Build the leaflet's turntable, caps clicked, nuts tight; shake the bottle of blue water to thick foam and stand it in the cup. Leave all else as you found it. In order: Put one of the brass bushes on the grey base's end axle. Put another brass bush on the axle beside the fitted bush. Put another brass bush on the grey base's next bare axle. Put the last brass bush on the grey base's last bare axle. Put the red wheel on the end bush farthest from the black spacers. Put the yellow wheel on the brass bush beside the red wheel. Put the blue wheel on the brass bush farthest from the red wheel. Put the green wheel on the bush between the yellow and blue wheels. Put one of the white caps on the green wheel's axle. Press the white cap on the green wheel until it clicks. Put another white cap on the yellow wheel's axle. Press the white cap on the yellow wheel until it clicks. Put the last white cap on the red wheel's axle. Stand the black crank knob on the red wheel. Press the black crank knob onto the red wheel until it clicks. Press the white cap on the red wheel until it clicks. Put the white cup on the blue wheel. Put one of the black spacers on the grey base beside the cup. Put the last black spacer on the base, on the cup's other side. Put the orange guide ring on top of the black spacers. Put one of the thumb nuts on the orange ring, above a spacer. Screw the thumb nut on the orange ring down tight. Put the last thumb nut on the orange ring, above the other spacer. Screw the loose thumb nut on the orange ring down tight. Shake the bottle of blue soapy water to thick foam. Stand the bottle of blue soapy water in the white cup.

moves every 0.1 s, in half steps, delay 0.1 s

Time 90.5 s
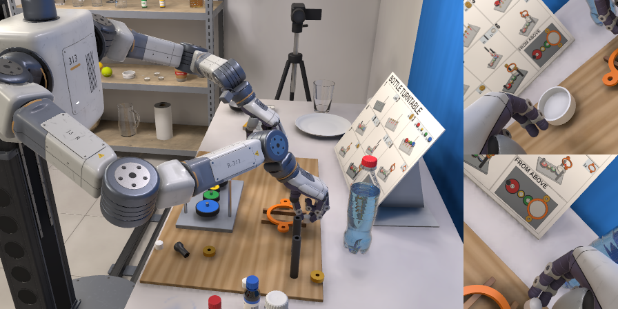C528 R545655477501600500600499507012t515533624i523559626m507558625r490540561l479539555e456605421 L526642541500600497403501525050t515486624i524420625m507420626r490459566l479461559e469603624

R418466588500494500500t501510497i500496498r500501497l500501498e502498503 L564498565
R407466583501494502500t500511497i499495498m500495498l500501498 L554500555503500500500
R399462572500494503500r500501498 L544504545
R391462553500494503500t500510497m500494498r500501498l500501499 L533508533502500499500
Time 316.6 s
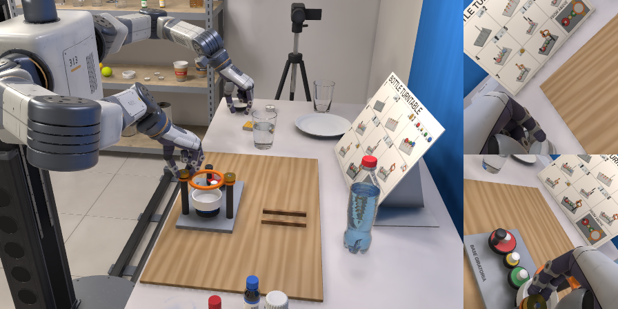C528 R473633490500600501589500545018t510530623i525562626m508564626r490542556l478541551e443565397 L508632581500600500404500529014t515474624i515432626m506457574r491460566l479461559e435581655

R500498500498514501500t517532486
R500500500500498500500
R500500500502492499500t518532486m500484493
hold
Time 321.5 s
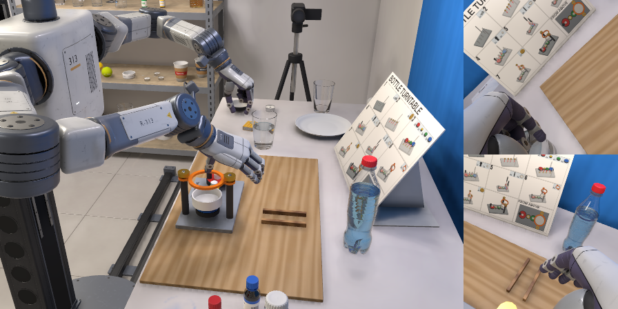C528 R505625475504588547600500492096t515492624i521602626m504602625r488602621l473600605e430570388 L508631581500600500404500529014t515474624i515432626m506457574r491460566l479461559e435580655

R620516437554546486500
R619516440552546480500
R615516445550544477500
R607518451546540475500
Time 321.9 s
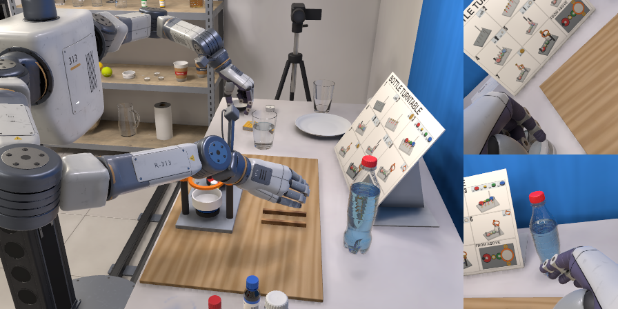C528 R530627463529564571593500462095t515492624i521602626m504602625r488602621l473600605e429584389 L508632581500600500404500529014t515474624i515432626m506457574r491460566l479461559e435580655

R599518457541538475500e514622544
R585516461534534476500
R577512467530530476500
R560512474523524481500
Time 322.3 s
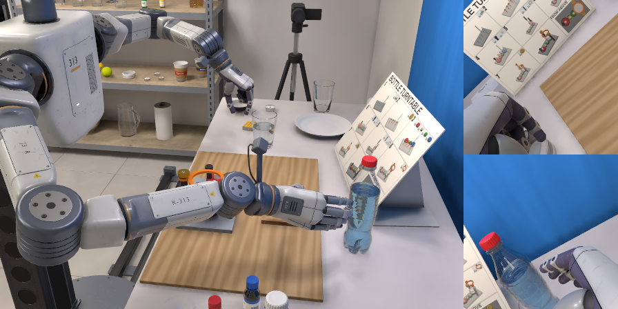C528 R552630454556536574580500440095t515492624i521602626m504602625r488602621l473600605e432606397 L508632581500600500404500528014t515474624i515432626m506457574r491460566l479461559e435582655

R543514482517518486500
R525508490
hold
R501498502502502499500
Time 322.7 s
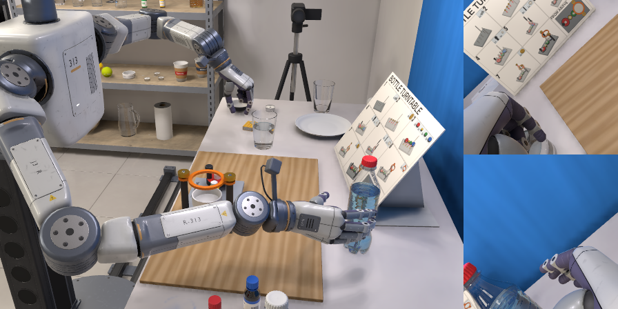C528 R562632449568521570572500431095t515492624i521602626m504602625r488602621l473600605e433621407 L508631581500600500404500528014t515474624i515432626m506457574r491460566l479461559e435582655

hold
hold
hold
hold
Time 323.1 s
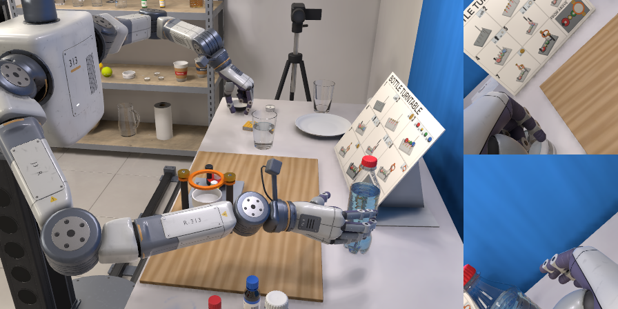C528 R562632449569521570571500430095t515492624i521602626m504602625r488602621l473600605e433622408 L508631581500600500404500529014t515474624i515432626m506457574r491460566l479461559e435582655

R512504514
R525508524
R533512533
R534512535
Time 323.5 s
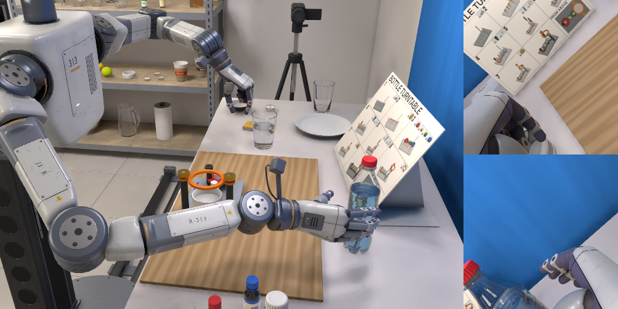C528 R565633453568520570572500430095t515492624i521602626m504602625r488602621l473600605e436623410 L508631581500600500404500528014t515474624i515432626m506457574r491460566l479461559e435582655

R534512535
R532508531
R525506524
R517506520
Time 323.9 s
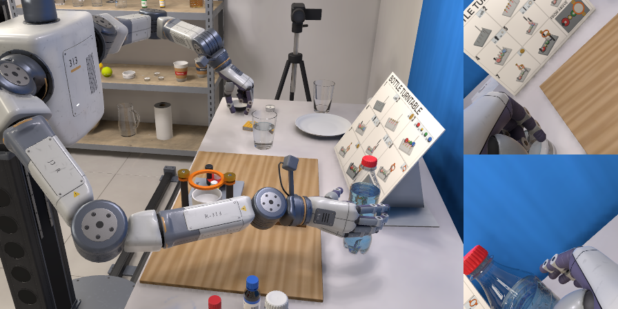C528 R572635459568520570572500430095t515492624i521602626m504602625r488602621l473600605e442624418 L508631581500600500404500529014t515474624i515432626m506457574r491460566l479461559e435582655

R508504511
hold
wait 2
Rt500506500i500495500m500495500r500494500l499502500
hold
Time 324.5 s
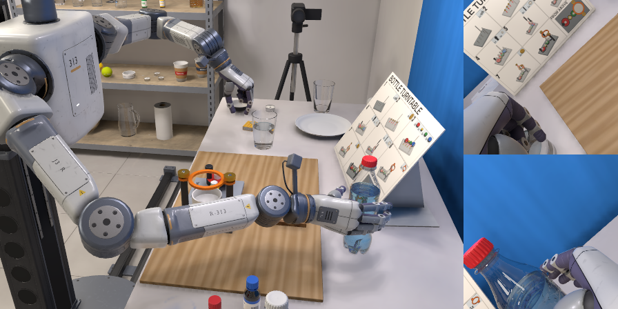C528 R573635461569521570571500430095t515492624i521602626m504602625r488602621l473600605e444625422 L508631581500600500404500529014t515474624i515432626m506457574r491460566l479461559e435582655

Rt500505500m500495500r500494500l499500500
Rt500505500i500497500m500495500r500494500l500496502
Rt500506500i500496500m500495500r500494500l500495502
Ri500496500m500495500r500494500l500495502
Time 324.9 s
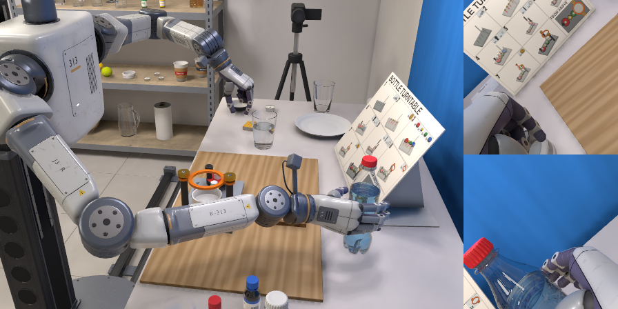C528 R573635461569521570571500430083t515498624i521596626m504596625r488595621l472598606e444625422 L508631581500600500404500529014t515474624i515432626m506457574r491460566l479461559e435582655

Rt500505500i500496500m500495500r500494500l500495502
Rt500505500i500496500m500495500r500494500l500494501
Rt500505500i500496500m500495500r500495500l500495500
Rt500505500i500496500m500495500r500495500l500497500
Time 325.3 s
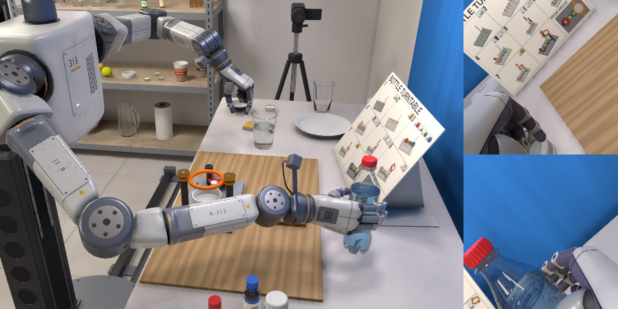C528 R573635461569521570571500430070t515505624i521591626m504590625r488587621l473589609e444625422 L508631581500600500404500529014t515474624i515432626m506457574r491460566l479461559e435582655

Rt500505500i500496500m500495500r500495500
Rt500505500i500496500m500495500r499500500l499497499
R500500500t500499500i500496500m500495500r500501500
Ri500496500m500498500l500496500
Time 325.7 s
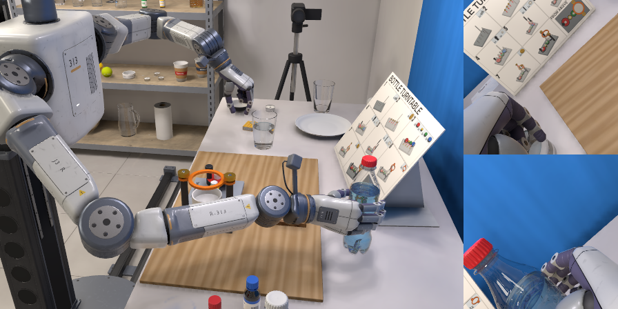C528 R573635461569521570571500430061t515509624i521586626m504584625r488583621l473585609e444625422 L508631581500600500404500528014t515474624i515432626m506457574r491460566l479461559e435582655

Ri500496500m500500499l500494500
Rt500501500i500495500m500501500l500494500
Ri500501500m500499500l500499500
Rt501514500i500495500m500496500r500498500
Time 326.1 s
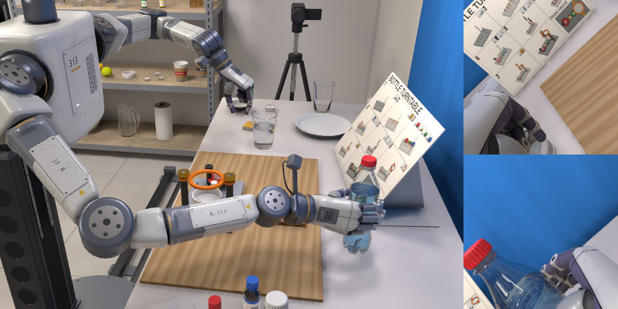C528 R573635461569521570571500430060t515508624i521582626m504583625r488585621l472577609e444625422 L508631581500600500404500529014t515474624i515432626m506457574r491460566l479461559e435582655

Rt502526497i500488499m500492499r500497500
Rt502535493i500482497m500490498r500496500
R500486500t502532493r500495500
R499464498t502532492i499479496m500487497l500497500e505472477
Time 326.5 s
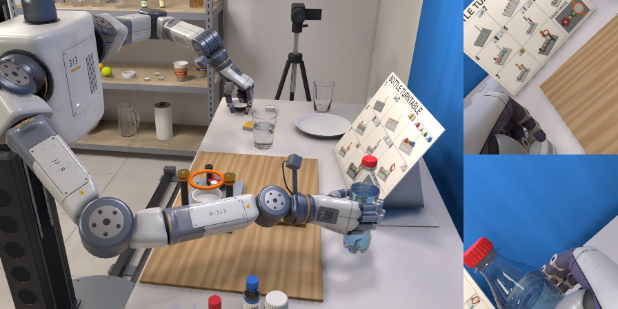C528 R573635461569521570571500430054t515513624i521581626m504582625r488583621l472579609e444625422 L508631581500600500404500529014t515474624i515432626m506457574r491460566l479461559e435582655

R482444496500494500500m501487498r500495500
R449440490501482502500r500495499
R417452487503470505500r500495499
R404462485505464507500
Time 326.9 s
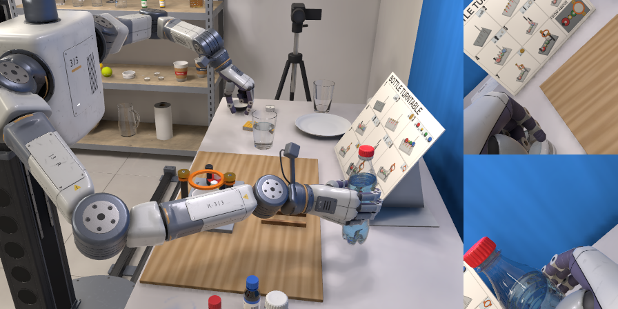C528 R569627461565521573575501434050t514515624i520580625m504581625r487581622l472576609e443617412 L509632581500600500404500529014t515474624i515432626m506457574r491460566l479461559e435581655

R398470484505460507500
R396472485505458507500
R398474484503460508500
R402474483503462508500
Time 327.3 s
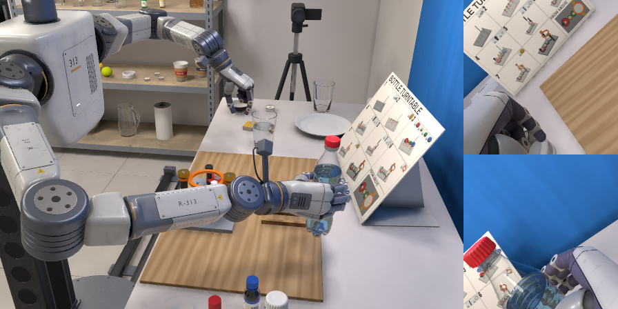C528 R548621458543521588589506455050t514515624i520579625m504580625r487581621l472576609e432598393 L508632581500600500404500529014t515474624i515432626m506457574r491460566l479461559e435581655

R410476483503464508500e461404466
R422476487503468508500e467426477
R438476492500472507500
R455472495501474504500
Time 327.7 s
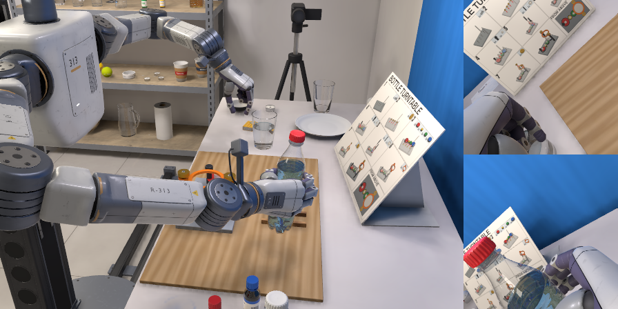C528 R529617456520521596597512478050t514515624i520579625m504580625r487581621l472576609e424579386 L508632581500600500404500529014t515474624i515432626m506457574r491460566l479461559e435581655

R470476496500480503500
hold
hold
hold
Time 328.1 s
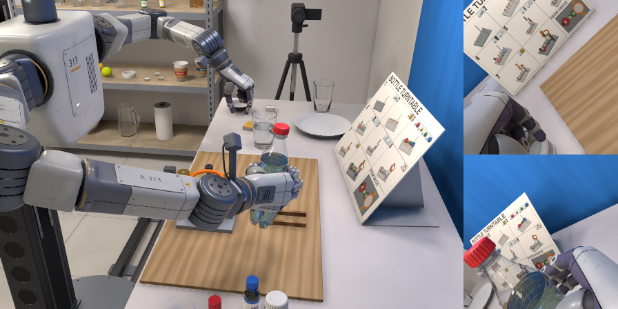C528 R522613455507521598598514490050t514515624i520579625m504580625r487581621l472576609e423572385 L508632581500600500404500529014t515474624i515432626m506457574r491460566l479461559e435581655

hold
hold
hold
hold
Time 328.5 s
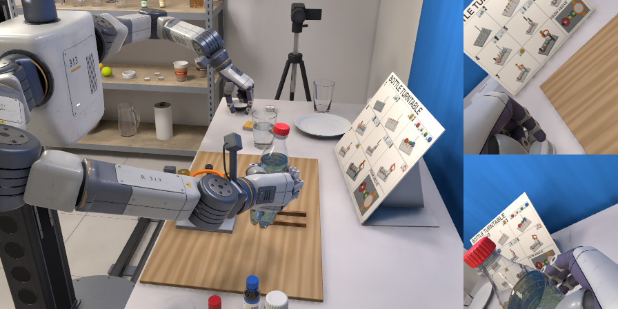C528 R522613455507521598598514490050t514515624i520579625m504580625r487581621l472576609e423572385 L508632581500600500404500529014t515474624i515432626m506457574r491460566l479461559e435581655

R498496501
hold
hold
hold
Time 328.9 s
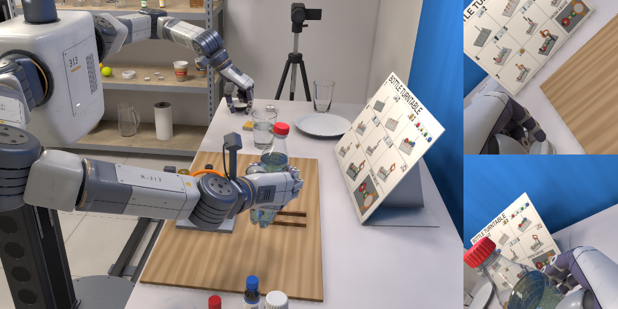C528 R522613455506521598599514490050t514515624i520579625m504580625r487581621l472576609e423572385 L508632581500600500404500529014t515474624i515432626m506457574r491460566l479461559e435581655

R500354500498500470500
R499256498496500446500
R496412501499500481500t505531493m500488497r501495500
R495640503500500532500
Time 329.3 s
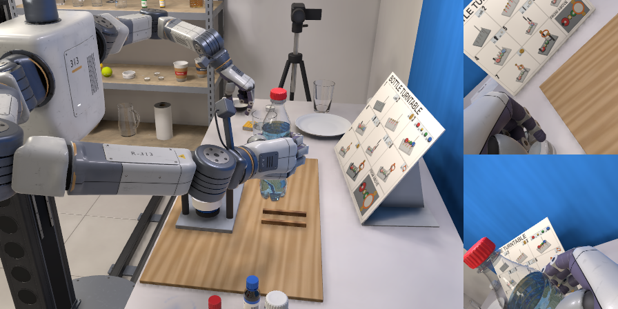C528 R523588454511520597599496490050t514515624i520579625m504580625r487581621l472576609e417566383 L509632580500600500404500529014t515474624i515432626m506457574r491460566l479461559e435581655

R504566499502500513500
R505368497501500470500
R497438500499500488500t503532492i501483497m501490498
R486632508499498530500
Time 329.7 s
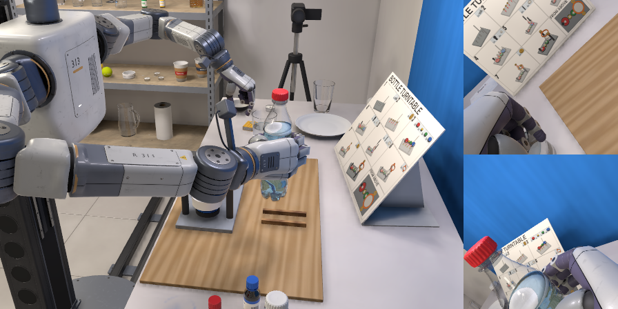C528 R524589454511520597599496490050t515515624i520579625m503580625r488580622l472576609e417567383 L510632580500600500404500529014t515474624i515432626m506457574r491460566l479461559e435581655

R498562501500500514500
R508370494499500471500
R500438497501500487500
R485634506501500529500
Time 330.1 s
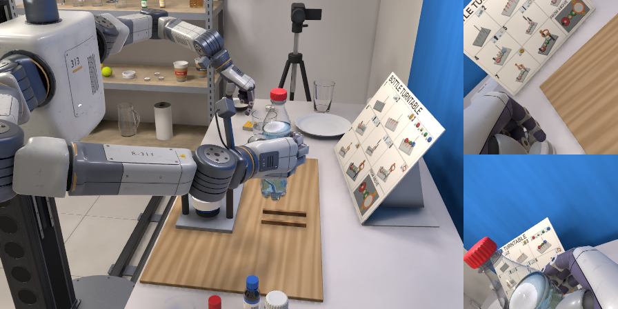C528 R524589454510520597599496490050t514515624i521579625m503580625r488581622l472576609e417566383 L510632580500600500404500529014t515474624i515432626m506457574r491460566l479461559e435581655

R495558503501500512500
R509368496499500471500
R503440498499500488500
R489632505499500530500
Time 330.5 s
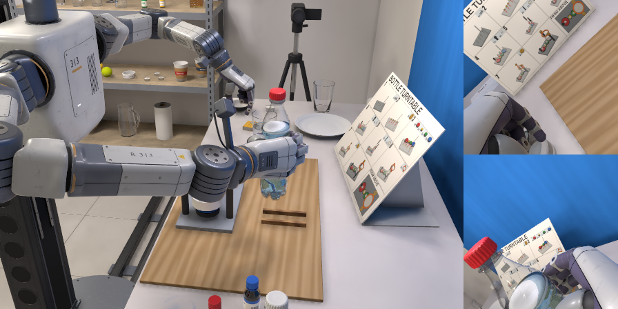C528 R524589454510520597599496490050t514515624i521579625m503580625r488581622l472576609e417567383 L509632580500600500404500529014t515474624i515432626m506457574r491460566l479461559e435581655

R494554502501500512500
R505366497499500471500
R500438497499500488500
R489632505499500530500e531522510
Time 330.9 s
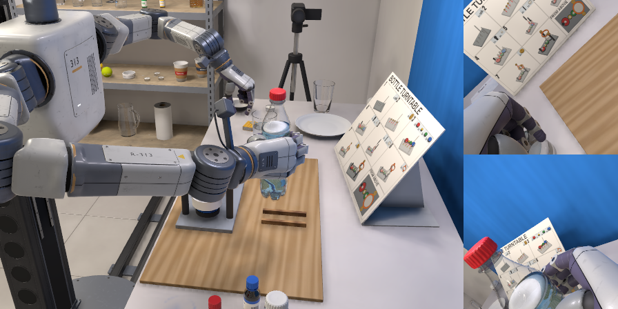C528 R524589454510520597599496490050t514515624i521579625m503580625r488581622l472576609e417567383 L509632580500600500404500529014t515474624i515432626m506457574r491460566l479461559e435581655

R496556501501500512500e512508504
R507364495500500468500
R502442499499500488500
R487632506500500532500
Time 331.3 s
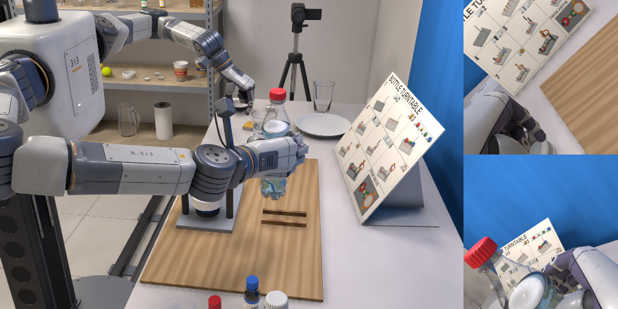C528 R524589454510520597599496490050t513515624i521579625m503580625r488581622l472576609e417566383 L509632580500600500404500529014t515474624i515432626m506457574r491460566l479461559e435581655

R497558502502500513500
R507366495500500468500
R500442497498500487500
R487632506499500530500
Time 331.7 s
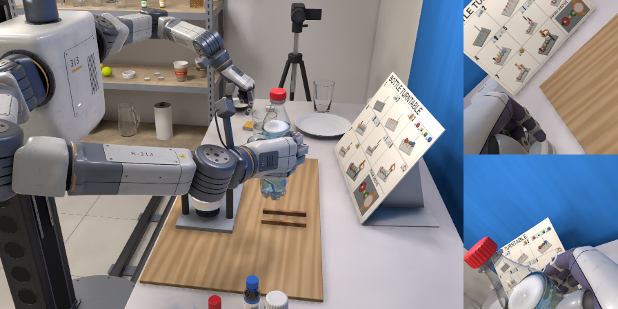C528 R524589454510520597599496490050t513515624i521579625m503580625r488581622l472576609e417566383 L509632580500600500404500529014t515474624i515432626m506457574r491460566l479461559e435581655

R497554502502500513500
R507364495501500470500
R500440497499500488500
R487632506499500530500
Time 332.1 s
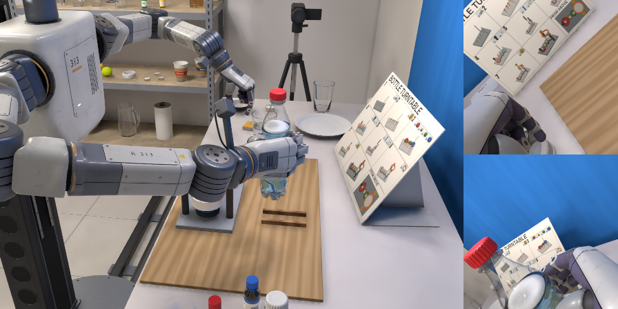C528 R524589454510520597599496490050t513515624i521579625m503580625r488581622l472576609e417566383 L509632580500600500404500529014t515474624i515432626m506457574r491460566l479461559e435581655

R497558502501500512500
R507364495500500468500
R502438496499500488500
R487632506500500532500
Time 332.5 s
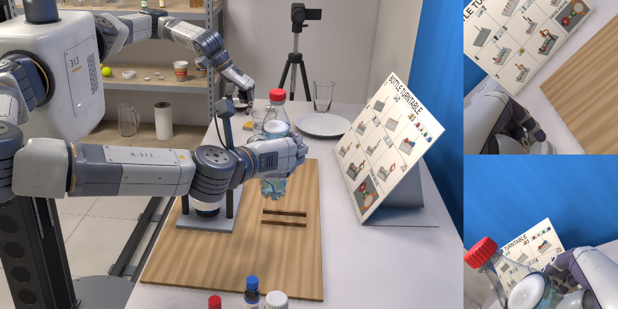C528 R524589454510520597599496490050t513515624i521579625m503580625r488581622l472576609e417567383 L509632580500600500404500529014t515474624i515432626m506457574r491460566l479461559e435581655

R495554503501500512500
R507366495500500468500
R502440496499500488500
R489632505499500530500e529520509
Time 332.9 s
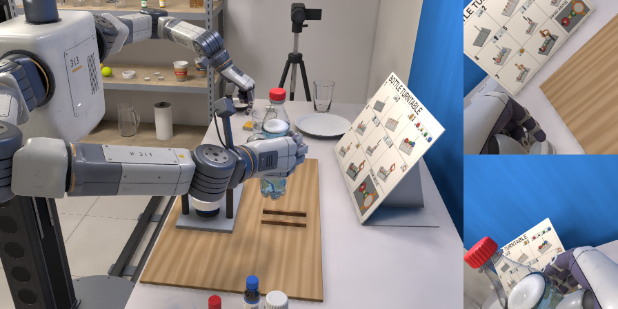C528 R523589454510520597599496490050t513515624i521579625m503580625r488581622l472576609e417567383 L509632580500600500404500529014t515474624i515432626m506457574r491460566l479461559e435581655

R495554503501500512500
R505366497501500470500
R500440497499500488500
R489630505499500530500
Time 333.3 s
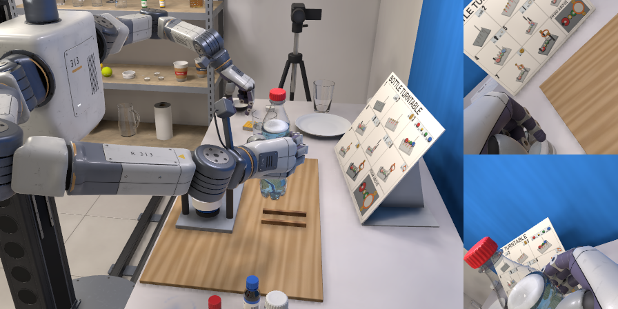C528 R523589454510520598599496490050t513515624i521579625m503580625r488581622l472576609e417566383 L509632580500600500404500529014t515474624i515432626m506457574r491460566l479461559e435581655

R497554502501500512500
R507366495501500470500
R502438496498500487500
R489632505499500530500
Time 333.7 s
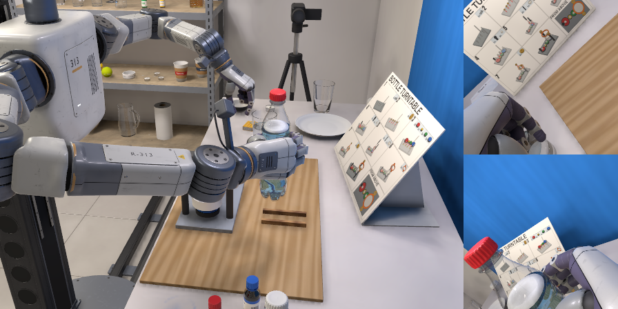C528 R524589454510520598599496490050t513515624i521579625m503580625r488581622l472576609e417566383 L509632580500600500404500529014t515474624i515432626m506457574r491460566l479461559e435581655

R495554503501500512500
R505368497499500471500
R500440497499500488500
R489660505501500536500
